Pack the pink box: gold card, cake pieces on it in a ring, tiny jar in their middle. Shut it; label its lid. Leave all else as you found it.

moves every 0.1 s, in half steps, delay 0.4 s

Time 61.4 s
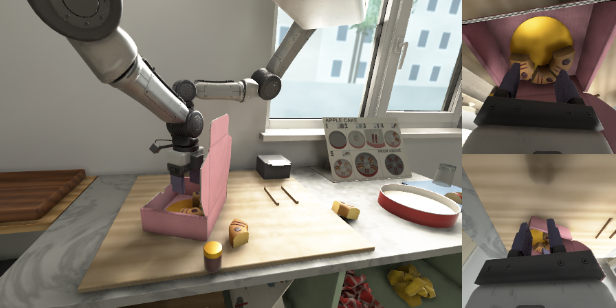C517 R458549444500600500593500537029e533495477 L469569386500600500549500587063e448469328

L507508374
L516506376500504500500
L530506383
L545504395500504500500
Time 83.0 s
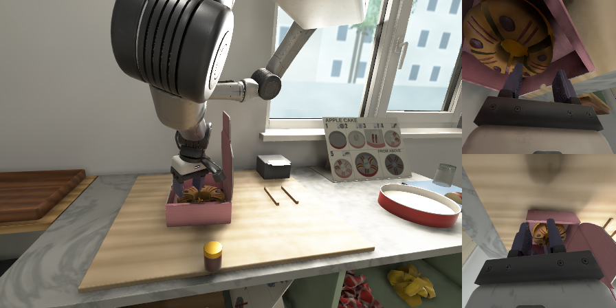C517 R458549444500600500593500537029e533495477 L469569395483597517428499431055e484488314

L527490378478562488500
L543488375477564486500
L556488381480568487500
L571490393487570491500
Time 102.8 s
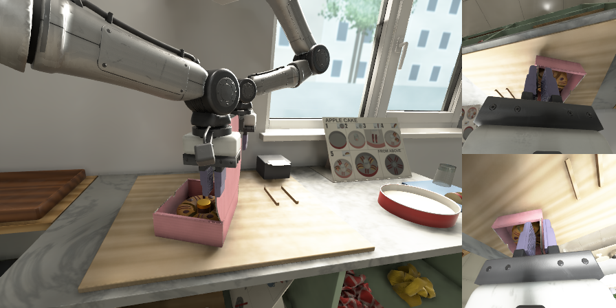C517 R508548423504600499598496481011e572474465 L493548346504600499402504520012e435475293

hold
hold
R488500500498484501500 L489500502500518500500
R479502501499466503500 L480500506503536501500
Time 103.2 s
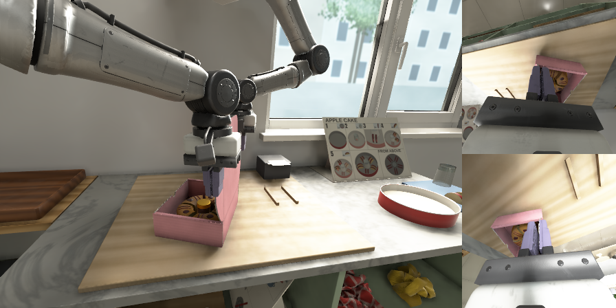C517 R508548423504600499598496481003e571474465 L493548346504600499402504520003e435475294

R471502499499452503500 L473500510503548501500
R471502499498448504500 L474500512503552501500
R471502495498444504500 L475500516504556502500
R471500492499444503500 L476500518504558502500
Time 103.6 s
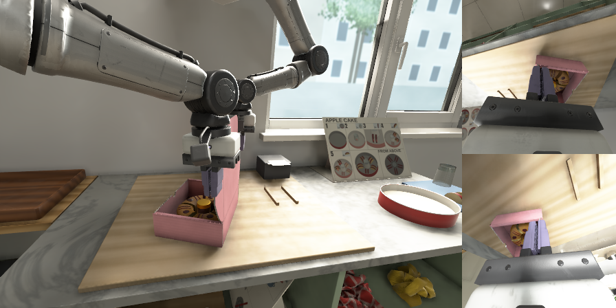C517 R507548423504600499600496492002e569475466 L491548346504600499405504532003e432475294

R472500490499444503500 L478500521504558502500
R472500487499444503500 L482498524501556502500e464522537
R474500486499442503500 L484498527501556502500
R476500482499444503500 L485498529501558502500
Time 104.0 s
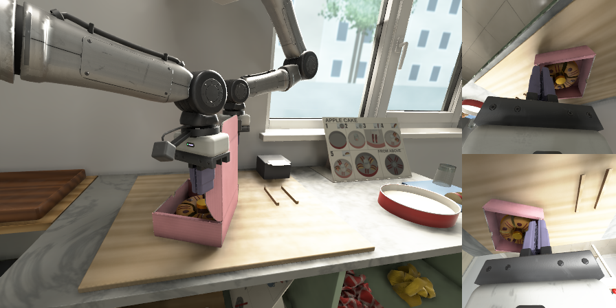C517 R501548422503600499595498530002e562479471 L486548349503600499424502565003e425478299

R477500479499444503500 L490500528503558501500
R480500477498444501500e463516502 L492500529503556501500
R484500475498442501500 L495498529501556502500
R485500474499444503500 L497498533501558502500
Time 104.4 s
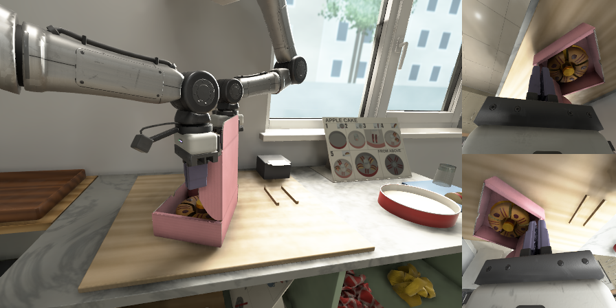C517 R496548420501600500575499566002e553483474 L482548354501600499456501590003e418482306

R489500472501444502500 L501498531500556500500
R490500473501448502500 L502500529500552500500
R493500478500456500500 L503500524500544500500
R495502484500468500500 L502500518500534500500
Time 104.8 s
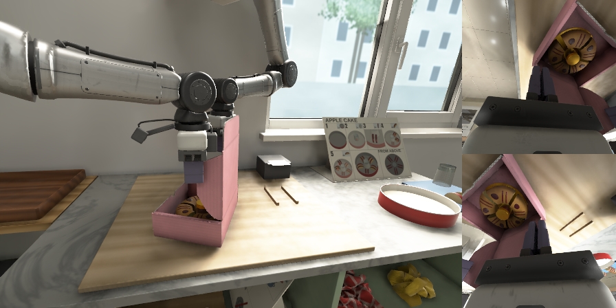C517 R492548415501600500543500590002e545486475 L481548360501600500496500600003e414486315

R494504490498478497500 L498502511500520496500
R490506495496488491500 L493506507498510489500
R479514501496496479500 L483514506496504479500
R471522507494502468500 L472522504494498468500
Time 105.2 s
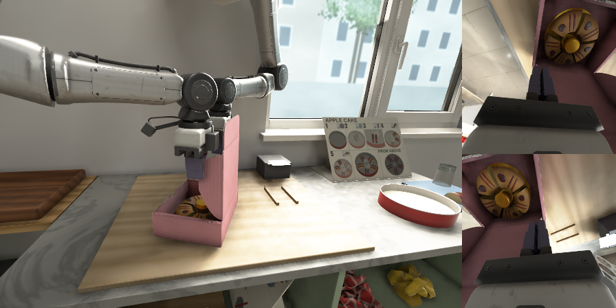C517 R491548410500600500513500599002e538488475 L482548364501600500528500596003e412489324

R466530510494506461500 L464528504490494462500
R469532511493508459500 L466532503490494462500e434474509
R473534510495506458500 L471534502490494462500
R475536509495506458500 L472536501489494460500
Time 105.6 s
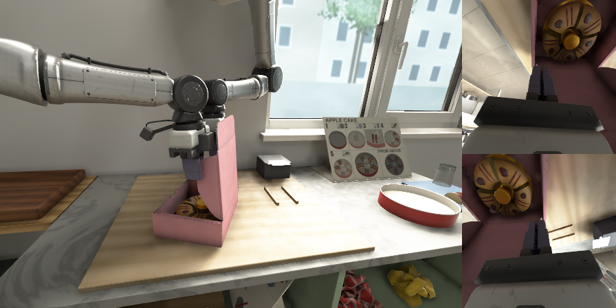C517 R487550410515599497508502600003e531490474 L479551366516599497531498595003e404487325

R477538508495506458500 L474538500489494460500
R479540509496506460500 L477538501489494460500
R481542507496504460500 L481540500487496461500
R484542508494504461500 L483542499488496463500e487504539
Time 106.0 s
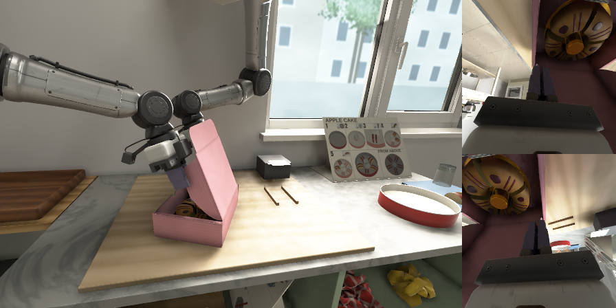C517 R481557412544590491514503599003e519493470 L472557366544590491526497596003e392482327

R487540506496504464500 L486540500487496465500e509510521
R492536505497502469500 L490534499489496469500
R495522503498502482500 L496520500495498482500
hold
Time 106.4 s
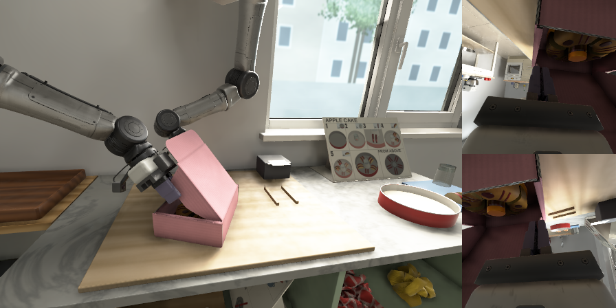C517 R478565413568572486519502598003e506495462 L468566366568572486522498598003e386481335

hold
L499502503500500500500
hold
hold
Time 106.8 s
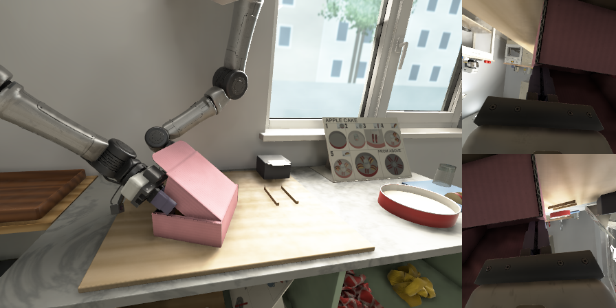C517 R477570414578561484521500598002e498495456 L467570366578561484520500598003e389483337

L498500501
hold
hold
L500500500
L498500501
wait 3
R499502498 L499500498500500500513
hold
hold
L499500498
hold
L488492503
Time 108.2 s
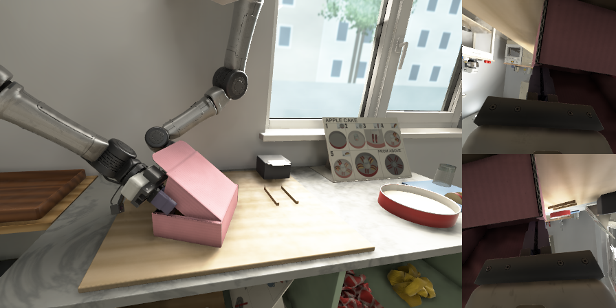C517 R477570414578561484521500598002e498495456 L467570366578561484520500598003e388483337

L468480506
L452470510
L446466508
L453472497
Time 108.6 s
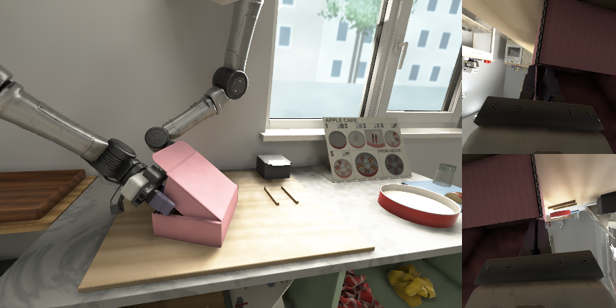C517 R477570414578561484521500598002e498495456 L467570366578561484520500598016e388482336

L469482477
L480492451
L482498424500498500507
L483498418500496500500
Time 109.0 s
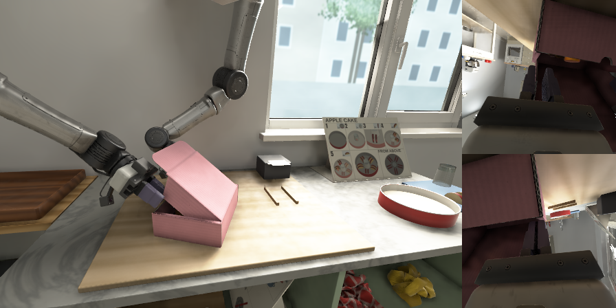C517 R477570414578561484521500598002e498495456 L457564368578561484520500598016e381477334

L489498435498494501500e493476459
L493498467497486507500
L496496483495476510500
L499494491493468512500
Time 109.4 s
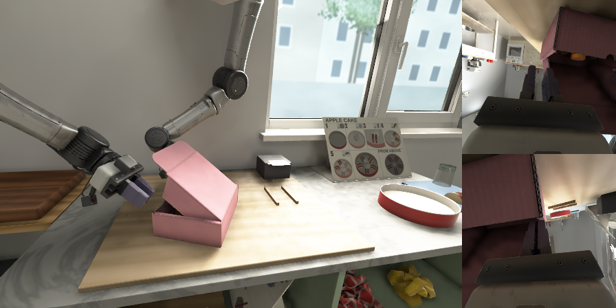C517 R477570414578561484521500598002e498495456 L453562357578561485519500598016e379472324

L500494496493464514500
L498494497493460514500
L500492496493458512500
L501492497494456509500
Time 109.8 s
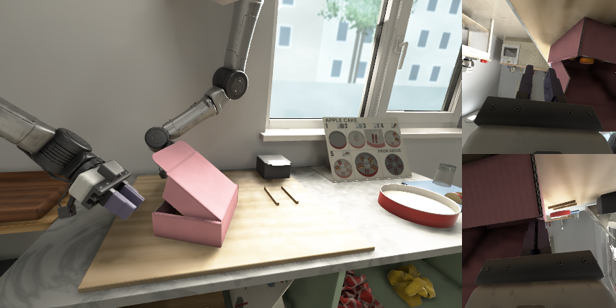C517 R477570414578561484521500598002e498495456 L451562350576565493507503600023e378468318

L499490498497456507500
L499490498498456504500
L500490500498460501500
L501490502499462498500
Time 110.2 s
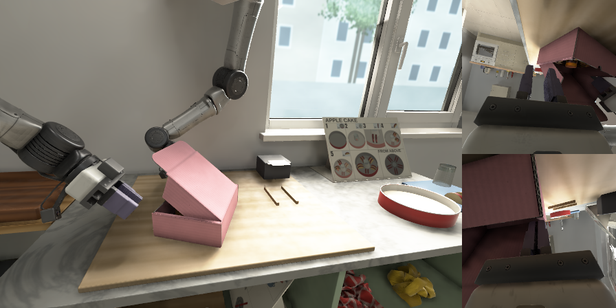C517 R477570414578561484521500598002e498495456 L451560349570571510478508597023e380464310

L500490504502462496500e497492495
L500490504503462493500e471498528
L497490507502466492500e463504545
L499488506502466489500e472504537
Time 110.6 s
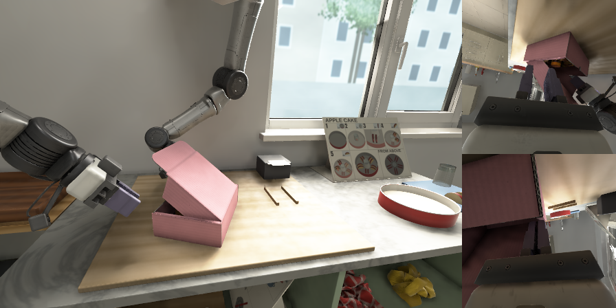C517 R477570414578561484521500598002e498495456 L451558349562573528450509586023e383461302

L502486506503462486500
L502484511505458482500
L500482512508458476500
L500480514509456470500
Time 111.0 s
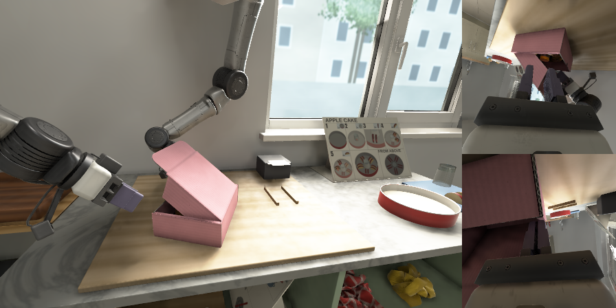C517 R477570414578561484521500598002e498495456 L451556350556569545430511571023e378461308

L501474521511452462500e514516503
L502470522513450454500e519518500
L501468523514454448500e520522506
L500466526517458444500e524520501
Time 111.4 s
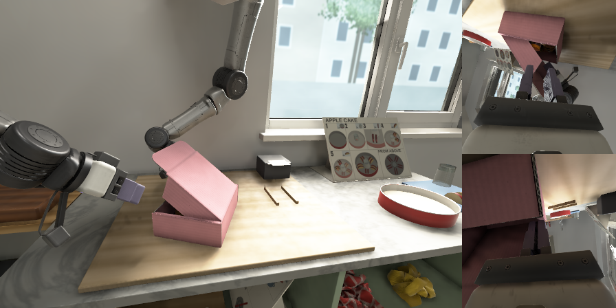C517 R477570414578561484521500598002e498495456 L452553352550559563415520548023e378463310

L498464527517464441500e524520501
L499466524517470444500e520522506
L498472523515476453500e516520514
L501478521511484465500e511518514
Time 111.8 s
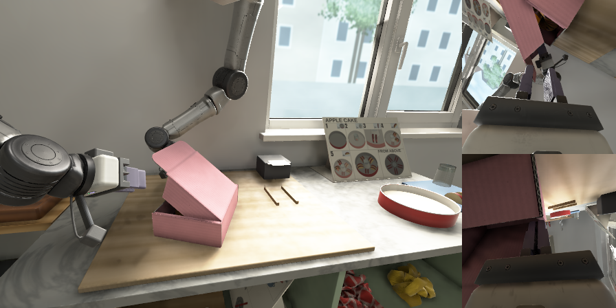C517 R477570414578561484521500598002e498495456 L452546357541537583414546522023e382467311

L504486528507490477500
L508494538504494488500
L512500549
L516502551
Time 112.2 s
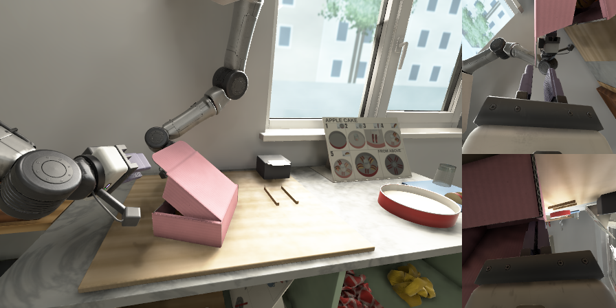C517 R477570414578561484521500598002e498495456 L452540362533514593433573513023e386471313

L514504548500500500500
L512504537500500500494
L507502522
L503500508
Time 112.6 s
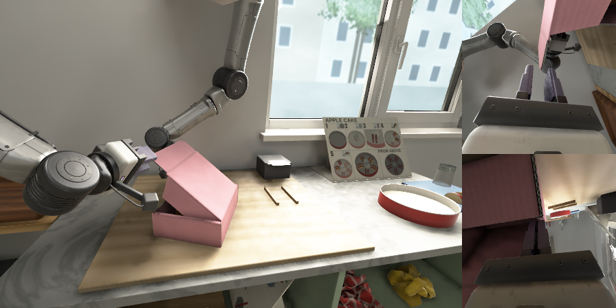C517 R477570414578561484521500598002e498495456 L454539371530509595439578512023e387474316

hold
L499500498500500500494
hold
L500500500500500500497
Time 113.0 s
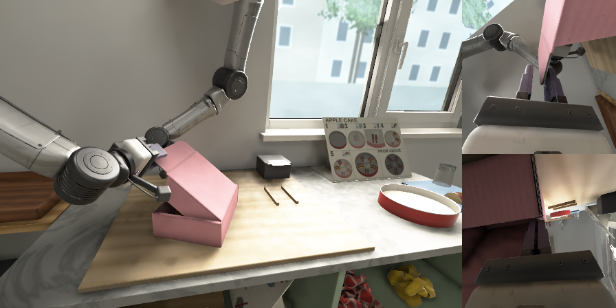C517 R477570414578561484521500598002e498495456 L456539377530509595439578513020e388476318

hold
R500502500500500500500 L500500500500500500497
hold
hold
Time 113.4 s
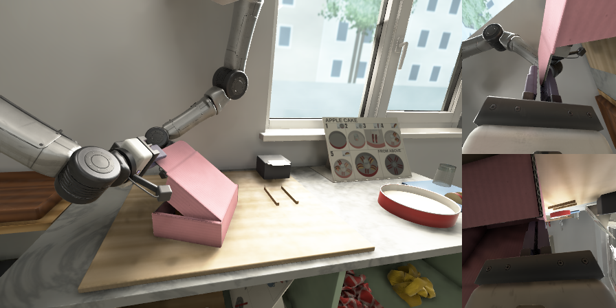C517 R477570414578561484521500598002e498495456 L456539377530509595439578512007e388476318

R500500500
hold
L500498500499500498504
R499500498
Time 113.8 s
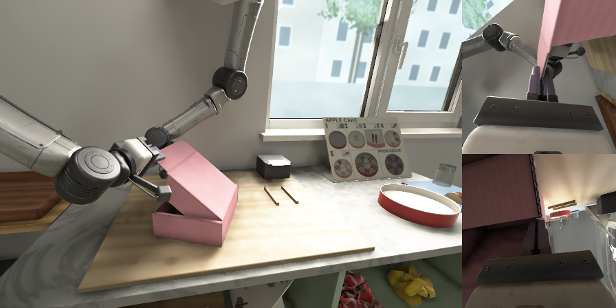C517 R476570414578561484520500598002e498495456 L456540377530509595438578512003e388476318

R500500500 L499500498
hold
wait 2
R500500500500500500500
hold
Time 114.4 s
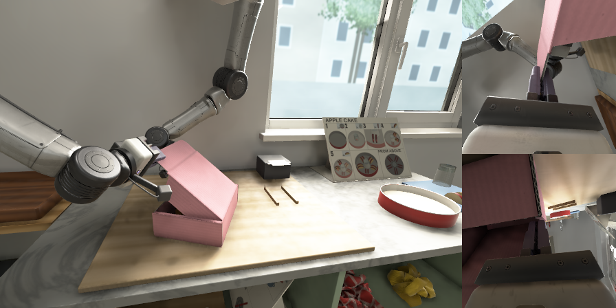C517 R476570414577561484520500598002e498495456 L456540377530509595439578512003e388476318

hold
L501500497
R499500498500500500513
hold
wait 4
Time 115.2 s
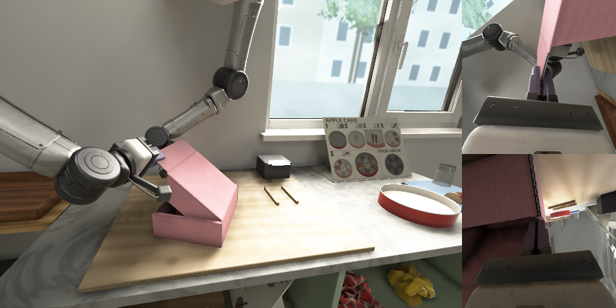C517 R477570414577561484521499598002e498495456 L456540377530509595439578512003e388476318

hold
R486492504
R468480509
R450470511
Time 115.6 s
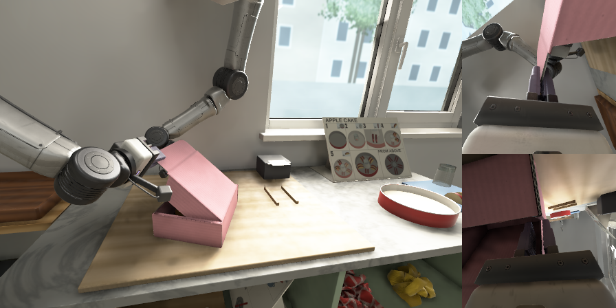C517 R476570414577561484521500598015e498495456 L456539377530509595439578512003e388476318

R445466511
R458472520
R479484535e482488535
R503494557499500498500e497488554 L500500500
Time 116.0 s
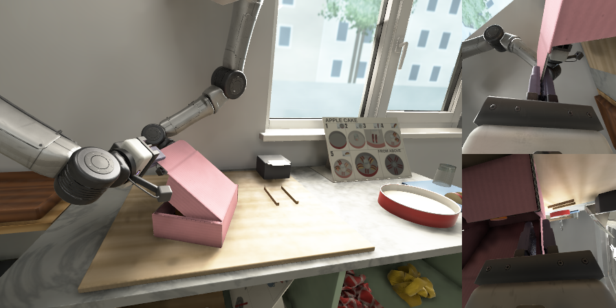C517 R471566415577561484521499598015e495494457 L456540377530509595439578512003e388476318

R511498576499500498540e502482570
R511498569500500500540e507484562
R505496549504502502540e506486543 L499502503500500496500
R499494520509504506540 L498504504498500489500
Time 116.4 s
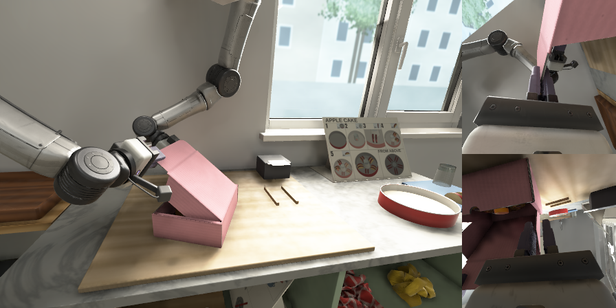C517 R466562422577561484520500598015e491492463 L456539377530509595439578512003e388476318

R494494506517508508540 L496508505496500483500
R485488491528512513540 L493512504493500471500
R476482477537518517540 L493516504492500458500
R472476468540524522540 L493520504489500450500
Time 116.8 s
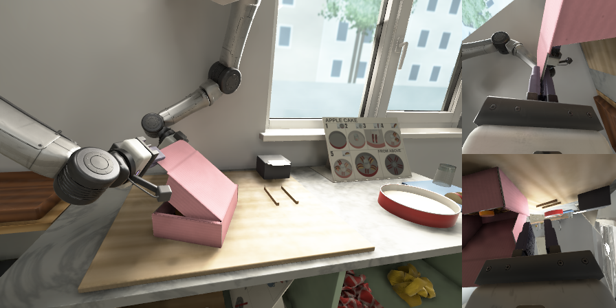C517 R467562432576563485522498598029e493489473 L456540377531508595442580512003e388476319

R476474466538530526534 L494524506489500445500
R484474468536532527500 L496526505488500441500e516518518
R491474468533534526500 L500526504488500441500
R497472466530538528500 L503526501487500439500
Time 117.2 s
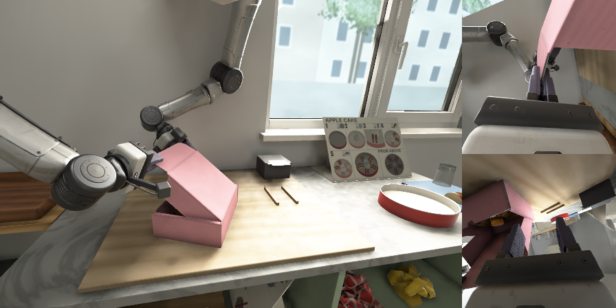C517 R463558429567574492535478591065e494490473 L454543377532505594464593507003e388478323

R501472468526540529500 L506526501487500439500e529520515
R507472467523542528500 L508524502487500439500e533520510
R511472462520544528500 L510524501488500441500
R519474459518546529500 L512524500488500441500
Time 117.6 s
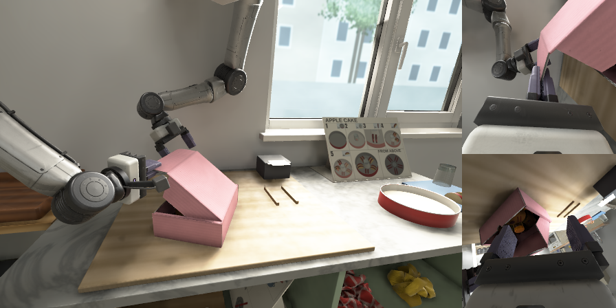C517 R460553422549587497561468573090e500491472 L454548378533499594504600500003e392482327

R520474457516548528500 L514522500488500441500
R524474452513550527500 L516522499487500439500e541520509
R526474448511552528500 L518520498487500439500e545520504
R530476440508552528500 L516516499490500454500
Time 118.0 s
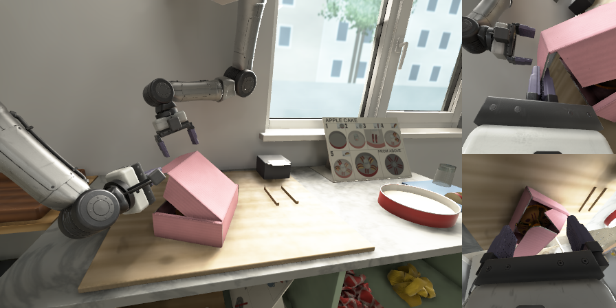C517 R462547414530595499585474545090e510493468 L455553377532493595543590492003e398486330

R532478435506552527500 L509508499494500475500
R526488441503548524500
R519500452503538519500 L501500502
R511522465503524512500 L501500502
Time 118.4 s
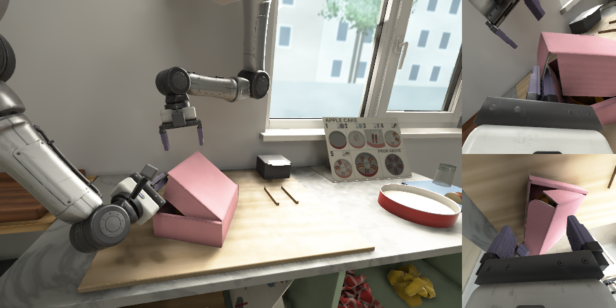C517 R467541404510600499599491509090e522495460 L458557377529489595574565485003e407490331

R505542475500510504500
R502556485
R501558490
R500552493
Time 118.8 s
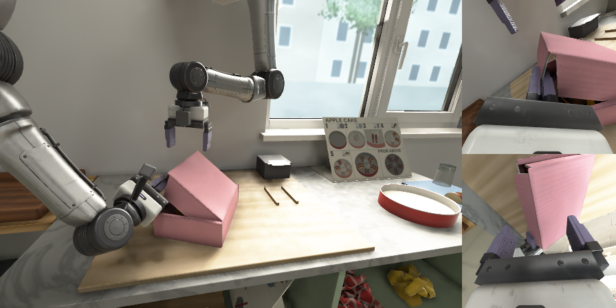C517 R472541393495600501598505481090e531496451 L458557377529489595576563484003e407490331

R501542497500500500494
R500528500
R501516502
R500506500500500500494
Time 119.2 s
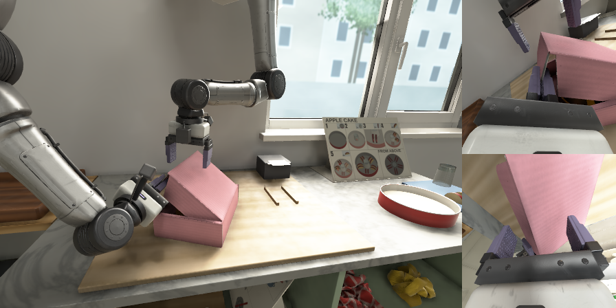C517 R472553390495600501598505480090e530496448 L458557377529489595576563484003e407490331

R500500500500500500494
R500498500500500500495
hold
hold
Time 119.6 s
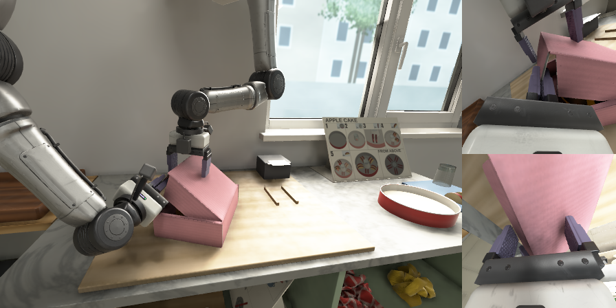C517 R472557390495600501598505480081e530496448 L458557377529489595576563484003e407490331

hold
hold
R499502503
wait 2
L498498501499500498510
L497496502
hold
L496498498
L490502478
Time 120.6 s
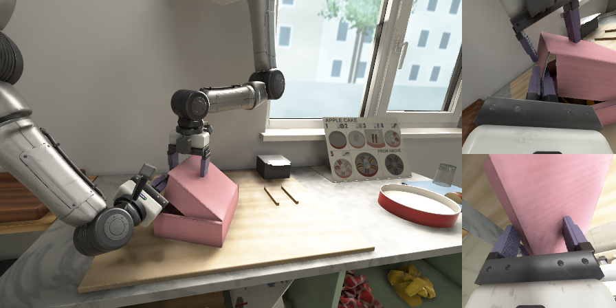C517 R472556390495600501598505480077e530496448 L458557377529489595576563484003e407490331

L487506454
L482508435
L482508431
L482506438
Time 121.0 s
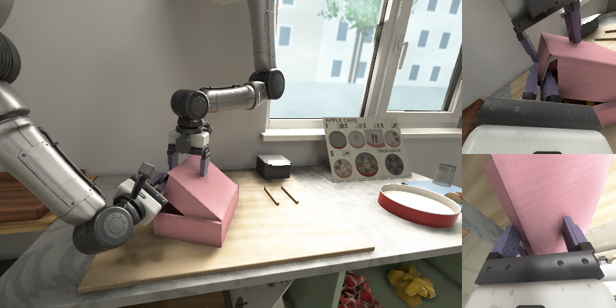C517 R471556390495600501598505480077e530496448 L458557377529489595577562484013e406490331

R503504501499498498491 L487504454
R503508501498498489500 L494502475
R503514501496500479481 L497502492
R501516502494500473500
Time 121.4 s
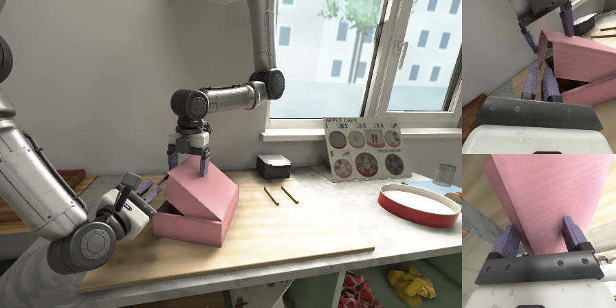C517 R471556390495600501598505480077e530496448 L454558364529489595577562484013e409489325

R501516502495500470500
R501512502496500472500
R498512501494500473494 L500500500
R500514500493498471500
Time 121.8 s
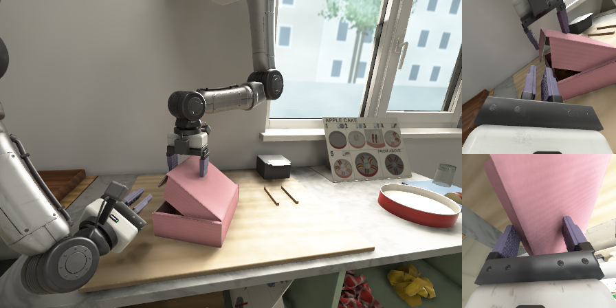C517 R471558390504600499598496480072e527497446 L453559359529489595577562484013e409488324

R498518501494498473500
R496522500494500473500
R494526502495500474500
R494528502497500476500
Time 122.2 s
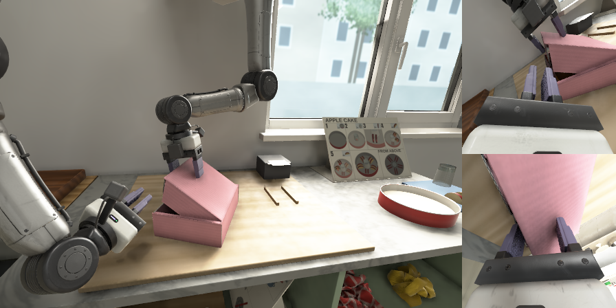C517 R471561391524597495595475480056e520497443 L453559359529489595577562484013e409488324

R494528502496498479513
R496524500497498481500
R496520500499500487500
R497512502499500498500
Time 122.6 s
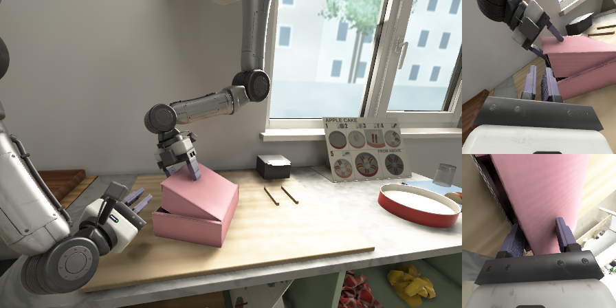C517 R470565391542590491589457482056e513498440 L453559359528489595577562484013e409488324

R498510501502500511500
R498510501504500517500
R497510502505500518500
R492508503504500521500
